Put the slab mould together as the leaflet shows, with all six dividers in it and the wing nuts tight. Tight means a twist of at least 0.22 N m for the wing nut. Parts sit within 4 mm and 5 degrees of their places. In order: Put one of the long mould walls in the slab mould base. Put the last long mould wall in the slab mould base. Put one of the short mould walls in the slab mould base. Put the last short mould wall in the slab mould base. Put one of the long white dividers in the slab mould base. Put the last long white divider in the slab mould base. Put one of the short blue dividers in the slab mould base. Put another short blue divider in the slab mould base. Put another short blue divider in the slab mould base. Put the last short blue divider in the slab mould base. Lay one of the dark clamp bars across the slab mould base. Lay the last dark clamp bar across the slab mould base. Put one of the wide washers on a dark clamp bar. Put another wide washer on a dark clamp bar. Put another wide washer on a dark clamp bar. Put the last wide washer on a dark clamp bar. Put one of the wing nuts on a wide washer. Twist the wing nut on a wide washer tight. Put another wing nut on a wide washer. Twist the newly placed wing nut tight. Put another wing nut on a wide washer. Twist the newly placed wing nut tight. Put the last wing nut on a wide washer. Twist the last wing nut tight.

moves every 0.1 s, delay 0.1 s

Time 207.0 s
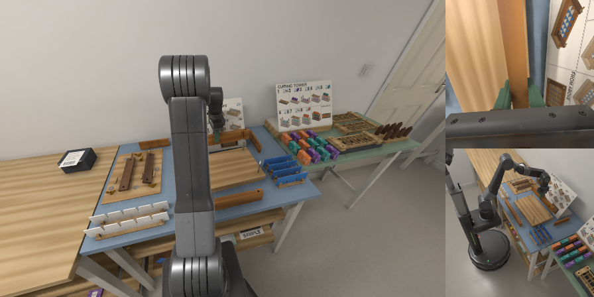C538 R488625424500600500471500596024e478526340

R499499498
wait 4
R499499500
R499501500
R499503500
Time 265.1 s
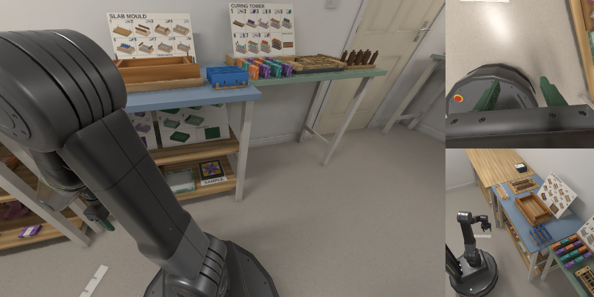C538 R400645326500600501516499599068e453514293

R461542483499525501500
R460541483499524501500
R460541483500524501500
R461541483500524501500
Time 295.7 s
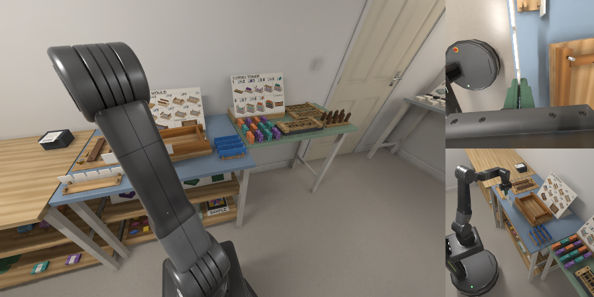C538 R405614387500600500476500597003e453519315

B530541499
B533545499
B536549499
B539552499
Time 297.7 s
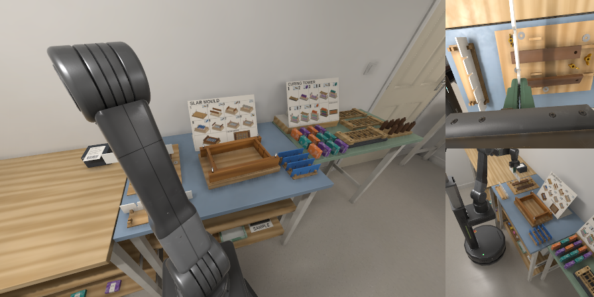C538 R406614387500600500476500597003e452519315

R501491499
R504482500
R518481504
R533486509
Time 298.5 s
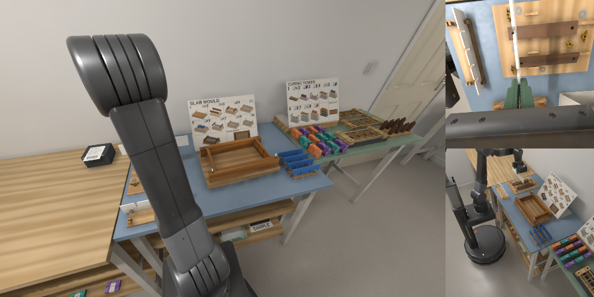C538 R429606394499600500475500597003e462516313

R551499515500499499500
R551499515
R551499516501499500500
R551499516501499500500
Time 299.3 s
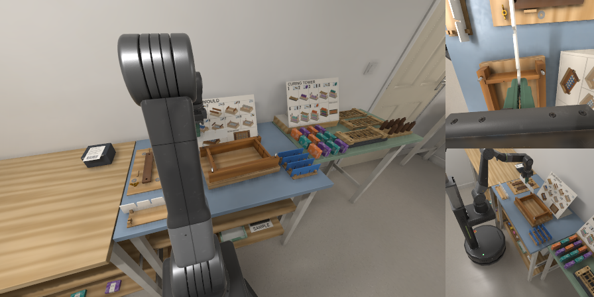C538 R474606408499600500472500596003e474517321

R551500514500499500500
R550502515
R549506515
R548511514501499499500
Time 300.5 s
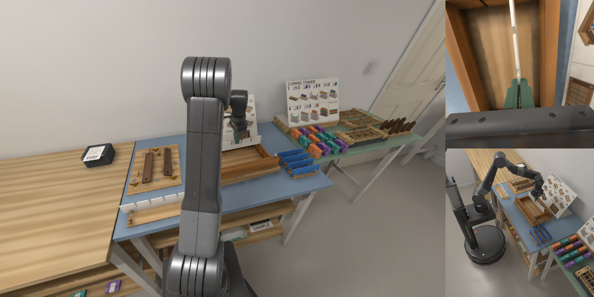C538 R515627421500600500470500595003e489527342

hold
hold
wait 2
R498499499
hold
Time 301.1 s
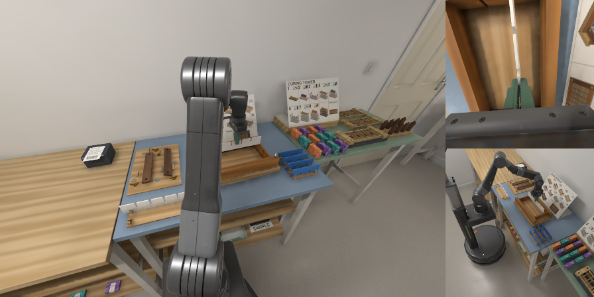C538 R515627421500600500470500595003e489527342

hold
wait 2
R499500498500499500500
R499502498
R499504499
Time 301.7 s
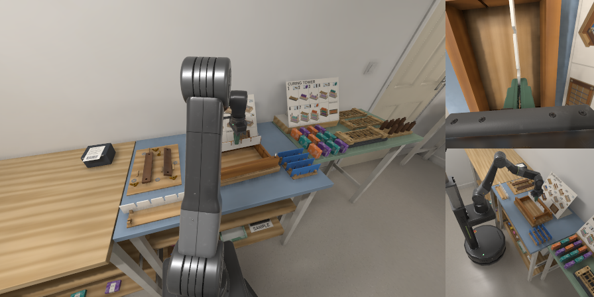C538 R515628421500600500470500595003e488527342

R499505499
R499505499
R499504498
R499504498
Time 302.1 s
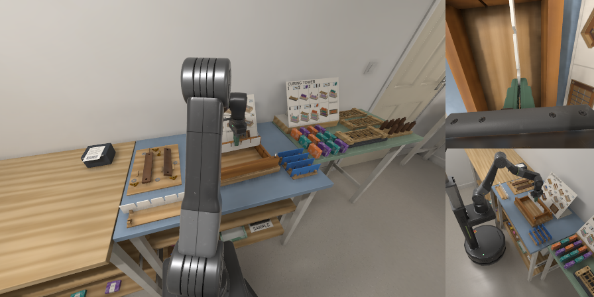C538 R515630421500600500469500595003e489528343

R500505499
R500505499
R500505499
R499504499
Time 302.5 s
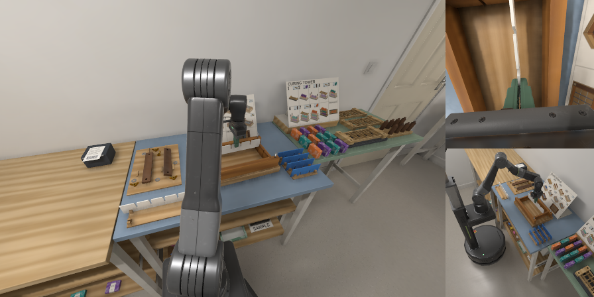C538 R515632421500600500469500595003e489529344

R499504499
R499504499
R500505499
R500505499
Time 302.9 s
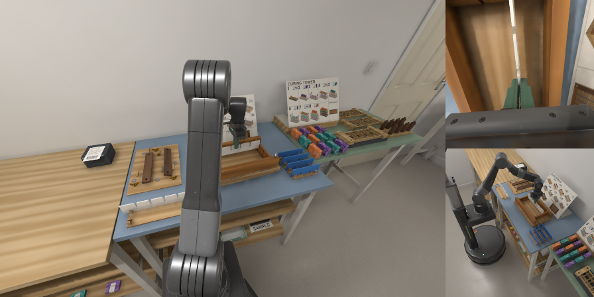C538 R515635421500600500469500595003e489530345

R499504499
R499504498
R500505498
R500505499
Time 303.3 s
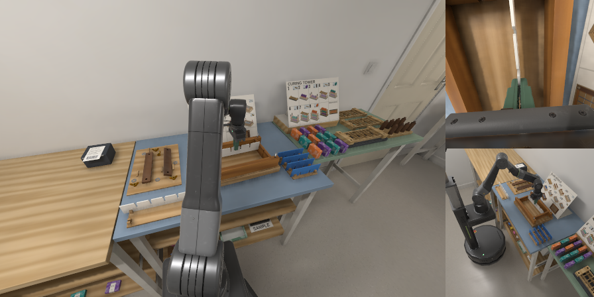C538 R515637420500600500469500595003e489530346

R499504499
R499504499
R500505499
R500505499
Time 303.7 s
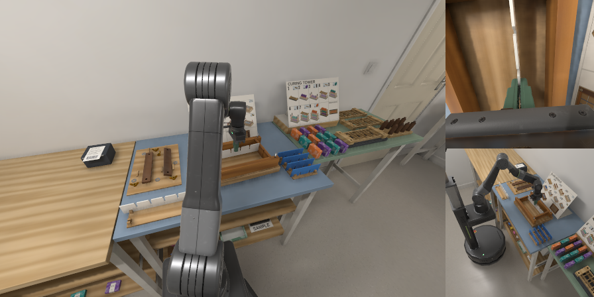C538 R515640421500600500469500595003e489531347

R499504499
R499503499
hold
R500500499
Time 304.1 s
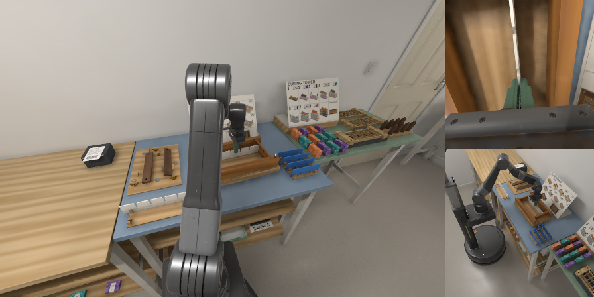C538 R515642420500600500469500595003e489532348

hold
hold
R499500499500500500521
hold
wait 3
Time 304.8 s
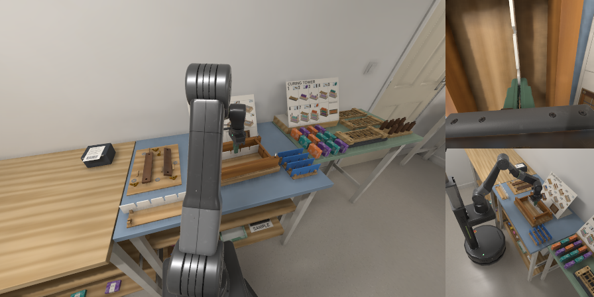C538 R515642421500600500469500595009e489532348

hold
R500497498
R500489499
R498479498
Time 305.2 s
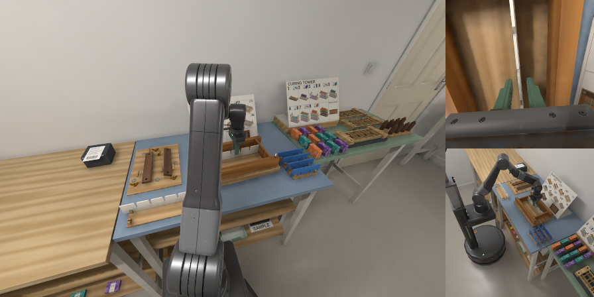C538 R515642420500600500469500595024e489532348

R494468495
R488463489500500500503
R476468479
R465478470499501500500
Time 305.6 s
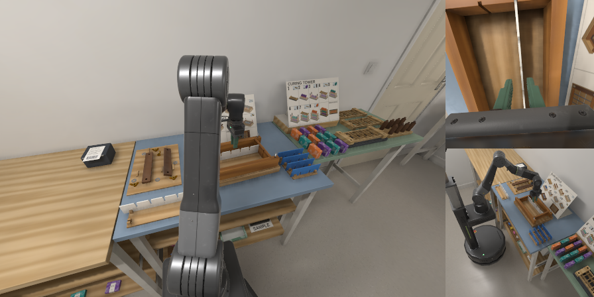C538 R511628417500600500469500595024e487527341

R459486466
R458492465500501500500
R459496465
R459498464
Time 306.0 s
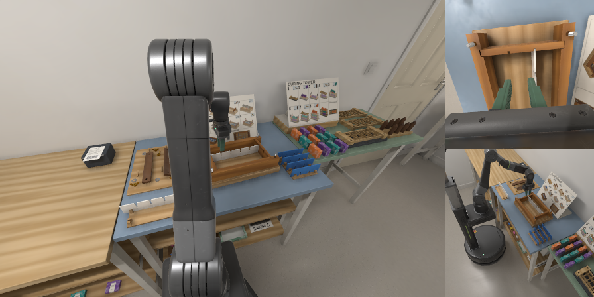C538 R493623403500600500471500596027e480519326

R458499464500501500500
R458500465
R459500465
R459499465
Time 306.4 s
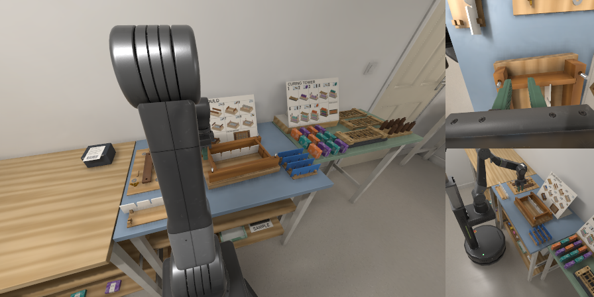C538 R474623388501600500472500596027e476514312

R459499465499501501500
R458500465
R458500465
R458500465500501500500
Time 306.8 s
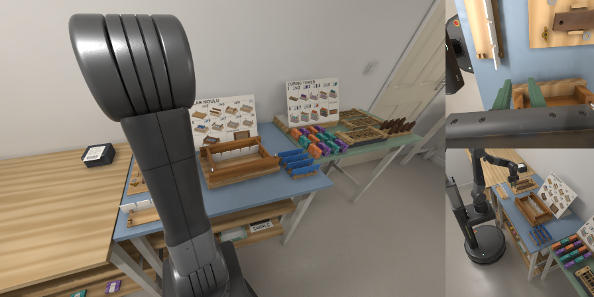C538 R456623372500600500473500596027e474511300

R459501465
R459501466
R462502469
R467504474499501501500
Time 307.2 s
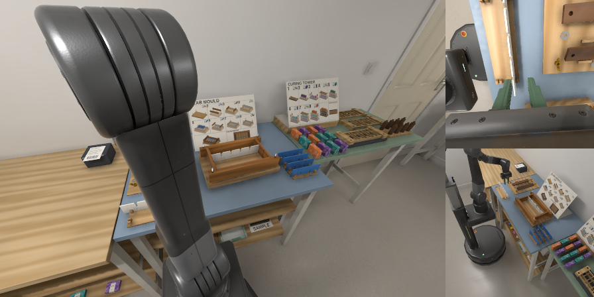C538 R436623356501600500473500596027e474511292

R477506482
R487506489
R494503495500500501500
hold
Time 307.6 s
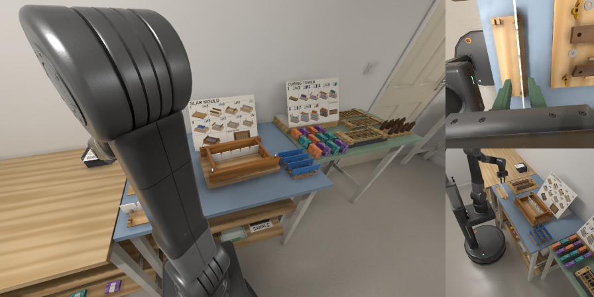C538 R429626350501600500474500597027e473511292

hold
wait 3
R501501501
hold
hold
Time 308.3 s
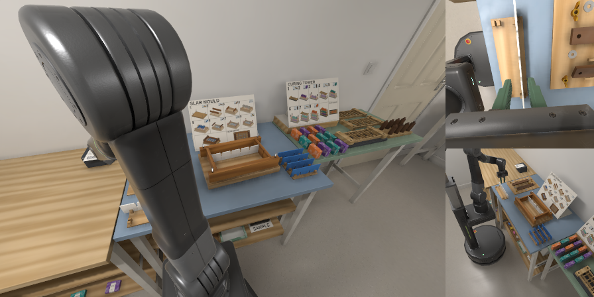C538 R429626350500600500474500597027e472511292

R501501500
R501506500
R501513500
R501523500
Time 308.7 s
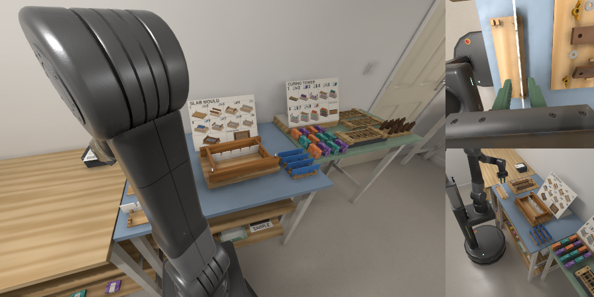C538 R429628350500600500474500597027e472511292

R501530501
R501534501
R501534500
R500530500
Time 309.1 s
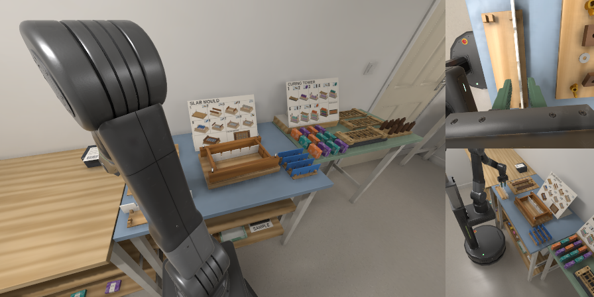C538 R429642351500600500474500597027e464513299

R500524500
R501517499
R501511499
hold
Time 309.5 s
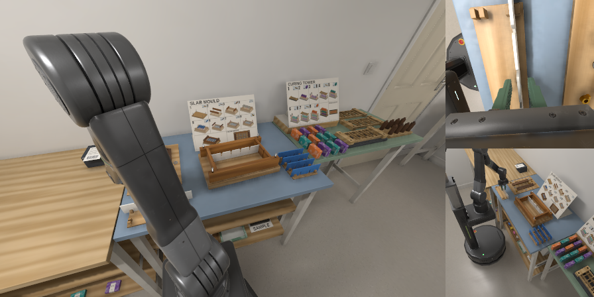C538 R429652351500600500474500597027e456516306

hold
R501500500500500500473
R501500500
hold
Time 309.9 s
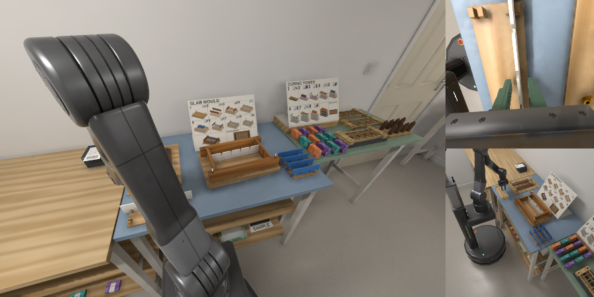C538 R429652351500600500474500597027e454516307

hold
hold
hold
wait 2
R500491500
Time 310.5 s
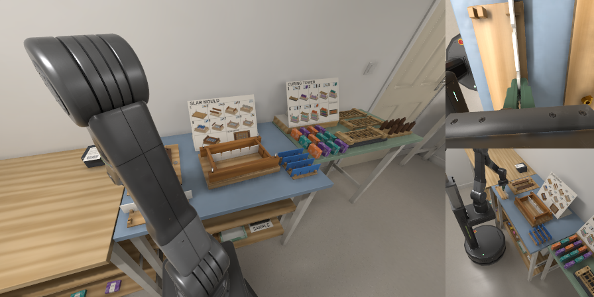C538 R429652351500600500474500597003e455516307

R501480500
R503467501
R506459502
R512455507
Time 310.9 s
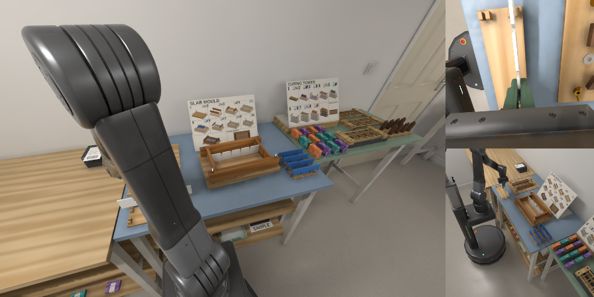C538 R430642351500600500474500597003e461514302

R520455512
R529462519
R536471523500499500500
R541481526
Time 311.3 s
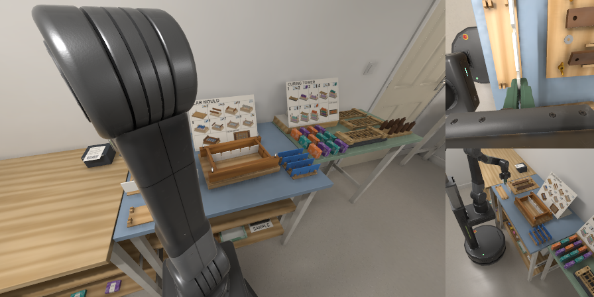C538 R440624358500600500474500597003e474511292

R544489528
R545495530
R546499530500499499500
R546501529
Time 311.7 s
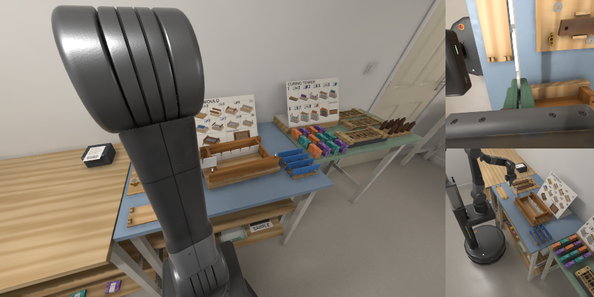C538 R459619370499600500473500596003e477510293

R546501529501499499500
R546501529
R546501529
R546501530500499499500
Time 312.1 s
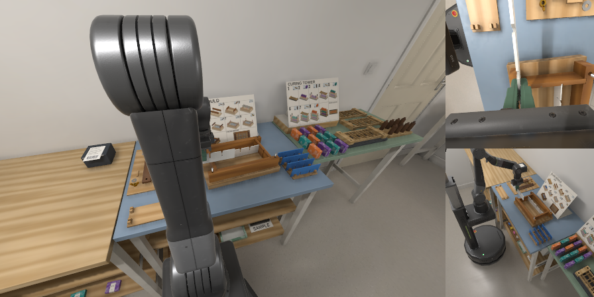C538 R479619382499600500472500596003e477512302

R545501530
R545502529
R546503528501499499500
R545506528
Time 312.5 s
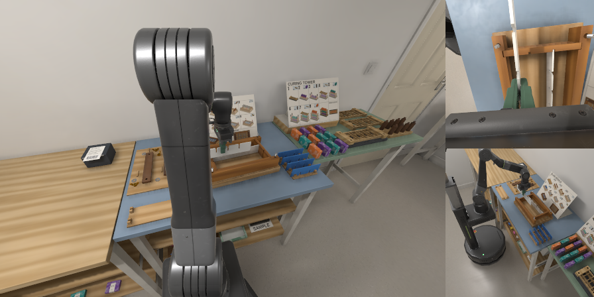C538 R499619395499600500471500596003e481515315

R543510527
R536517523500499499500
R528521518
R516519510
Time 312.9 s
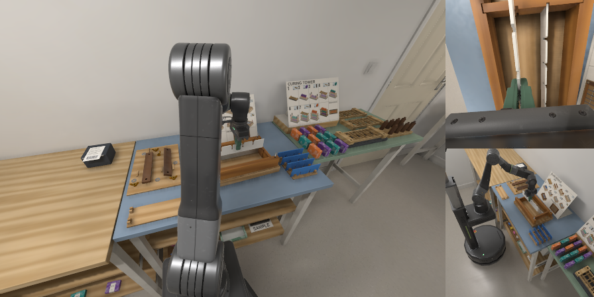C538 R517625406500600499469501595003e488520329

R505514503
R500506499
hold
hold
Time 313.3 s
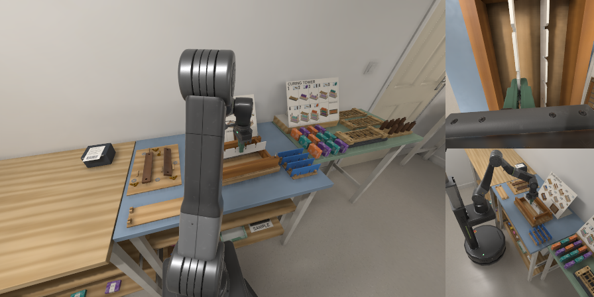C538 R520630408500600500469500595003e490523335

R500500499
hold
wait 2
R499498498
hold
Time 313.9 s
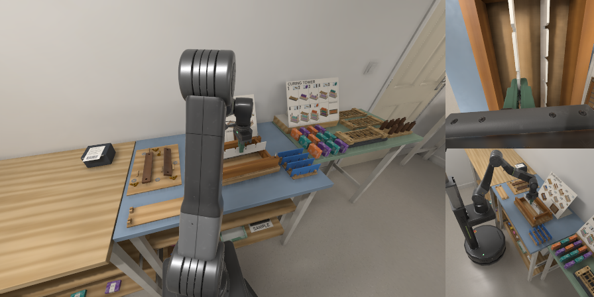C538 R520630408500600500469500595003e490523335

R499499498
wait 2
R499500499
R499502499
R499503498
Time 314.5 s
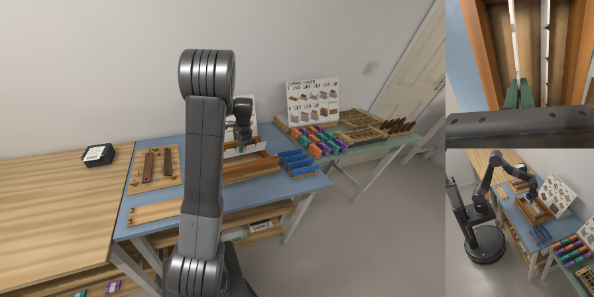C538 R519631408500600500469500595003e490523335

R499504498
R499504499
R499504499
R500504499
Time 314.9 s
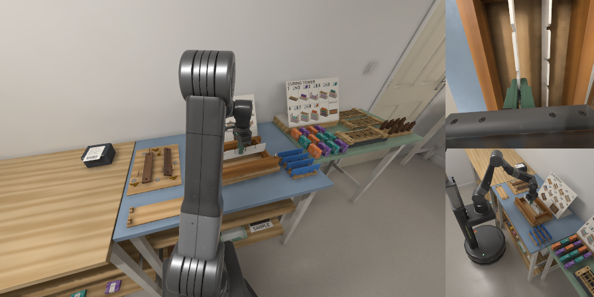C538 R519633408500600500469500595003e490524335

R500505499
R500505499
R499504499
R499504499
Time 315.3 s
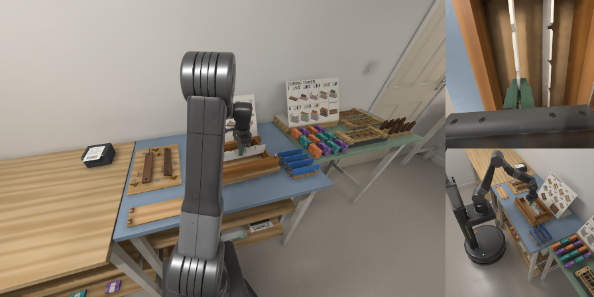C538 R519635408500600500469500595003e490524337

R499505498
R500505498
R500504499
R500504499
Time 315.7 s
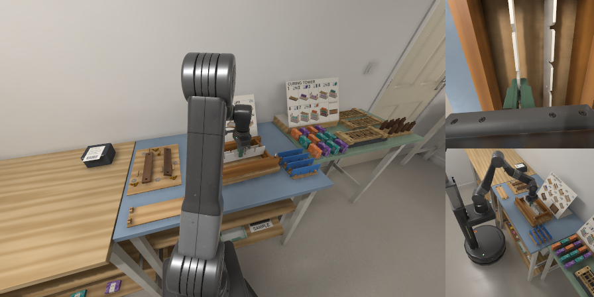C538 R519638408500600500469500595003e490525338

R499505499
R499505499
R499504498
R500504498
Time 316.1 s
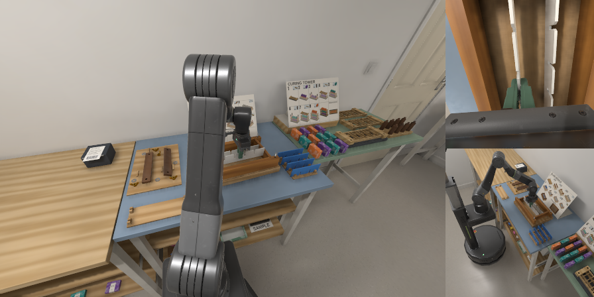C538 R519640408500600500469500595003e491526339

R500504499
R500505499
R499505499
R499504499
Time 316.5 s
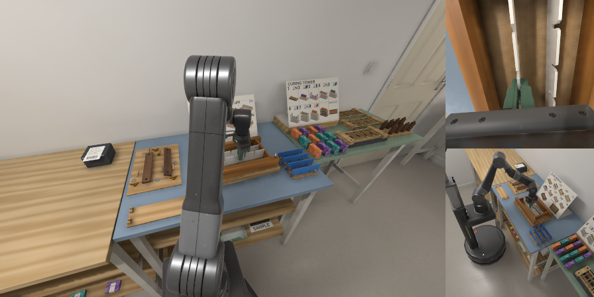C538 R519643408500600500469500595003e491527341

R500504499
R500504499
R500504499
hold
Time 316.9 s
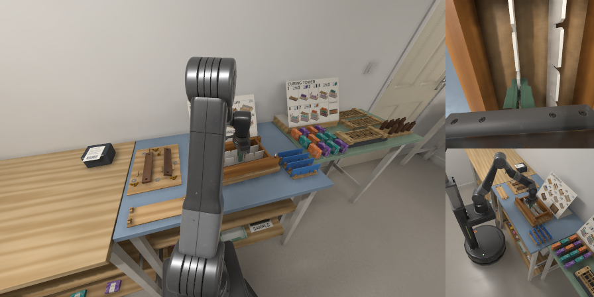C538 R519645408500600500469500595003e491528342

R499499499
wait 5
R500499498500500500521
hold
hold
hold
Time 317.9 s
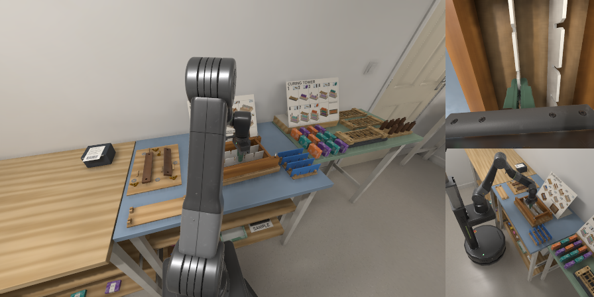C538 R519645408500600500469501595004e491528342

hold
hold
hold
R499493499
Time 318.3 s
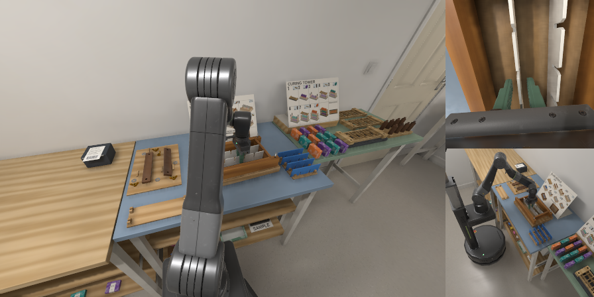C538 R519645407500600500469501595024e491528342

R500484499
R504473499
R510466500
R523470502500501500500
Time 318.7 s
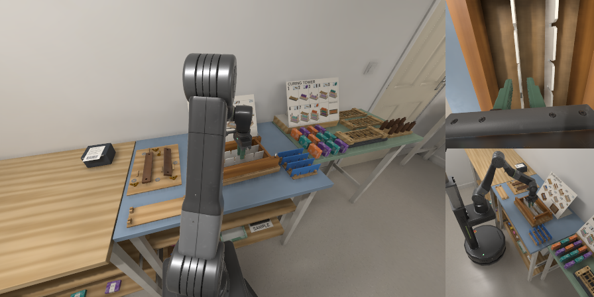C538 R521637408500600500469500595024e491525338

R538479504
R548488505
R550493506500501500500
R549496506
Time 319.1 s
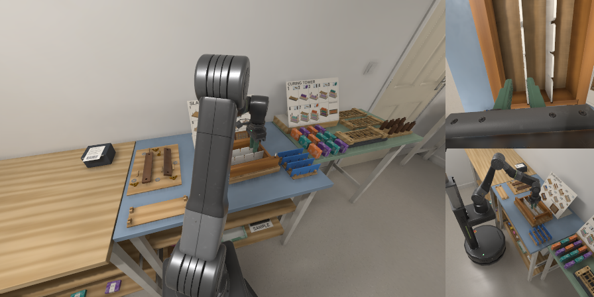C538 R538629410500600500470500596024e497526338

R549498505500501500500
R550499505
R550499505501501499500
R549499505
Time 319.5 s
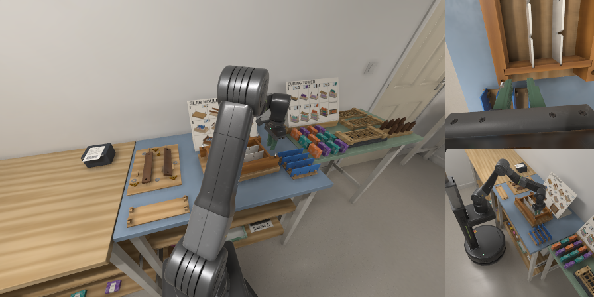C538 R561628413500600500472500596024e508532343

R549500505500501500500
R550502505
R549503505500501499500
R544506504
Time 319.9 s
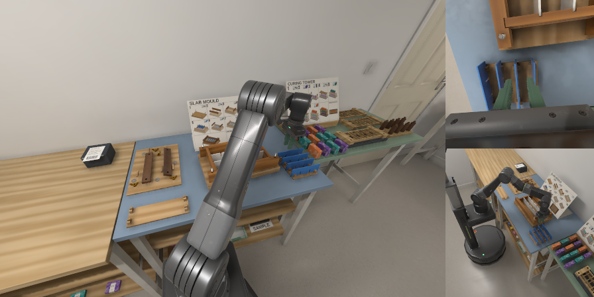C538 R583629415499600499473500596024e521542349

R538509504501501500500
R527511503
R514511501
R504507499500500499500
